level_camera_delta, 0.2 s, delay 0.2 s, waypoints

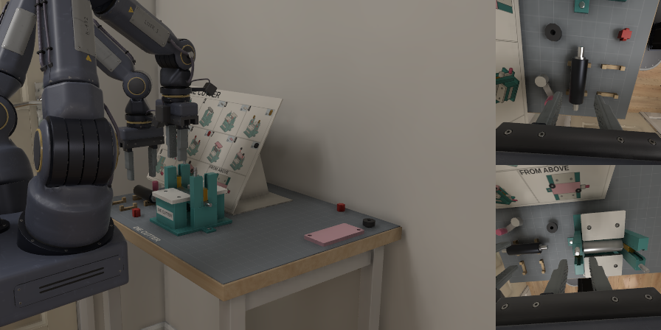R -160 273 1247, -1 100 0, 62 0 -78, 33. L -266 351 1370, 0 100 -1, -79 0 -62, 50. Base. Camera 422, 0 23 97, 100 -1 0

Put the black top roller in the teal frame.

R560450500506493493500 L508512490 B500500500
